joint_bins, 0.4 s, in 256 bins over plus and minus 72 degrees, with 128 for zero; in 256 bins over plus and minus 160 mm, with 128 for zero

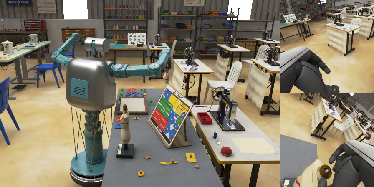R joints 126 82 -96 91 90 -72 15, 516 -495 284, 2 10 -100, 100 -6 1, 26, tips 17 18 107, 16 76 108, 6 43 74. L joints 102 75 -50 101 97 -83 52, 498 347 410, 11 -56 -82, -98 -20 0, 19, tips 15 -23 124, 16 -71 125, 7 -43 74. Torso joints 255. Base. Camera -1616 -1302 854, 84 43 -33, 46 -89 1

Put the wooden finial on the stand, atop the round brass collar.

129 128 130 120 130 124 121 71 128 128 128 128 128 128 128 128 128 128 128 128 128 128 128 128 51 128 128 128 128 128 128 128 128 128 128 128 128 128
